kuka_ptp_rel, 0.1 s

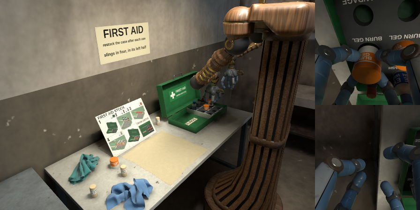R joints 102 90 -126 126 67 -61 -9, 348 -551 989, 0 0 -100, 79 62 0, 52, tips 0 -19 179, 52 0 179, 0 52 179, -17 0 179. L joints -20 46 -77 74 35 -80 32, 457 -364 882, 16 -14 -98, -51 84 -20, 48, tips 0 33 178, 32 0 177, 0 -34 178, -34 0 178. Torso joints 530. Base. Camera -279 1429 1678, 56 -73 -40, -81 -59 -5

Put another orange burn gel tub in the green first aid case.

R: GRIP(52.5)
L: PTP_REL {A1 -0.13, A2 -0.02, A3 0.04, A4 -0.23, A5 -0.02, A6 0.16, A7 -0.03}
L: GRIP(33.2)
